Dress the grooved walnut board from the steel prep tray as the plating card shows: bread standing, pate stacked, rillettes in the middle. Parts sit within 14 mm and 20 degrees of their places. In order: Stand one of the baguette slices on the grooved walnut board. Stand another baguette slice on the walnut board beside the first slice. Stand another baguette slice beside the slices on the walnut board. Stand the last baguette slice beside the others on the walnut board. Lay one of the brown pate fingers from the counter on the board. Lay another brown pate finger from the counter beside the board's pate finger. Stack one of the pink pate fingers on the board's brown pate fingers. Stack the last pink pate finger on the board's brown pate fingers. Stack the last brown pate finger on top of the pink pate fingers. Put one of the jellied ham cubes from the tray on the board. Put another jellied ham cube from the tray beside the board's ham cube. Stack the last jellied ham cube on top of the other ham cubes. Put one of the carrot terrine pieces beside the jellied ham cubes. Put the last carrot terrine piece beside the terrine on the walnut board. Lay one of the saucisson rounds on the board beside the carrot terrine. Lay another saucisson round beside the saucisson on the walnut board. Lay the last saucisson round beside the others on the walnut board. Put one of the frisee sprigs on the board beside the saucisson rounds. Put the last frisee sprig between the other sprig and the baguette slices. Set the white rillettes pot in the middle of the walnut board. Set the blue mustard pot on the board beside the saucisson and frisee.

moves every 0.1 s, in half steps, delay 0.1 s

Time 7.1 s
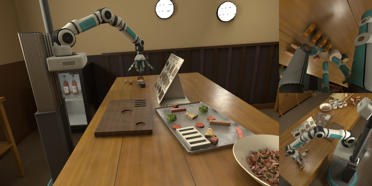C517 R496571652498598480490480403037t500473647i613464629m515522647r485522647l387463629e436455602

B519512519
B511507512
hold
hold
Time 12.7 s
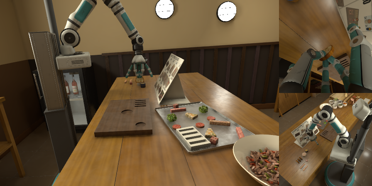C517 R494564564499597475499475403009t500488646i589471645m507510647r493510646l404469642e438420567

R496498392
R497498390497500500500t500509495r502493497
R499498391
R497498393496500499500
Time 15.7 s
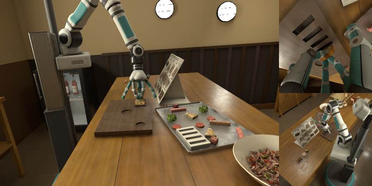C517 R493578488499595469498469405008t500488646i589471645m507510646r493510646l404469642e445430527

R500506507
R500504507
R498504506501500498500
R497504500507500500500
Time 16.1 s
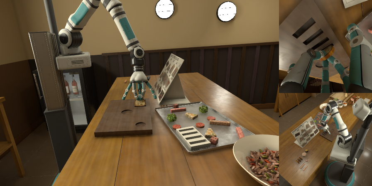C517 R493579490499595468498468405008t500488646i589471645m507510646r493510646l404469642e447431528

R496502495514500500500
R496502488520500499500
R496502485526500499500
R499504484528500498500
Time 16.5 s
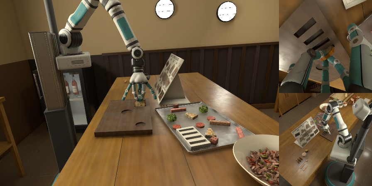C517 R493580488499598480498480402008t500488646i589471645m507510646r493510646l404469642e446432525

R499506484526500499500
R498506489520500499500
R497504493516500499500
R497502498
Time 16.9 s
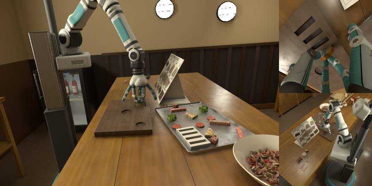C517 R493582486500600497498497400008t500488646i589471645m507510646r493510647l404469642e445434518

hold
hold
R497496500t500507496m499495497r501495497
Rt500502499m500498499r501498499
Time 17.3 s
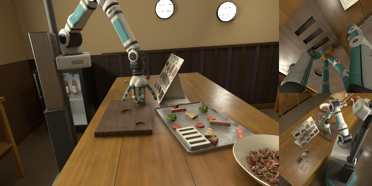C517 R493582486500600499498499400009t500488646i589471645m507510646r493510647l404469642e445435516

Rt500499500m500501500r500501500
hold
Rt500499500m501501500r499501500
hold
Rt500497500m502502500r497502500
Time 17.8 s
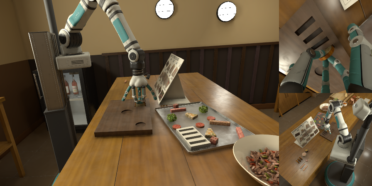C517 R493582486500600499498499400012t500485647i589471645m508512647r492512647l404469642e444435516

R497488500t500496500m502503500r497503500
R497470500i504499498l497499498
R497452510i513496492l491497494
R499436533i515495491m501501500l488496491
